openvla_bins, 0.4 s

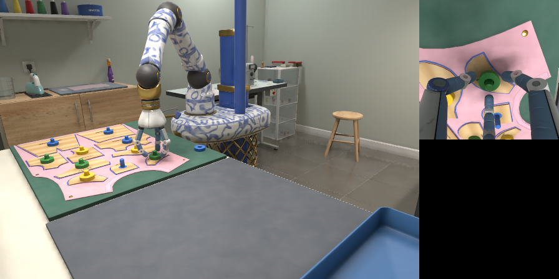R -186 39 979, 2 95 32, -7 33 -94, 50, tips 0 -33 146, 28 16 146, -28 16 147. Base. Camera 386, -3 -95 -32

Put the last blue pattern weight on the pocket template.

169 98 143 128 129 128 95 128 128 128 128 128 128 128 128 128 128 128 128
